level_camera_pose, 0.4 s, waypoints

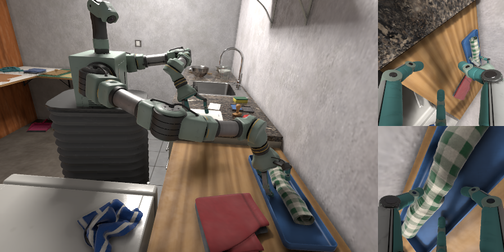R 340 479 599, 50 87 -2, -87 50 3, 84, tips 0 -47 147, 44 27 147, -43 27 147. L 58 348 886, 50 82 -28, 85 -52 1, 78, tips 0 47 147, 41 -24 147, -41 -24 147. Base. Camera 512, 2 41 91, 100 -6 0
R585620400550587498413550503084t500500500i500500500m500500500 L514587472550582472585448501078t500500500i500500500m500500500 B500500500

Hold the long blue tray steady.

R580609400550587498413550503077i496497500m503497500
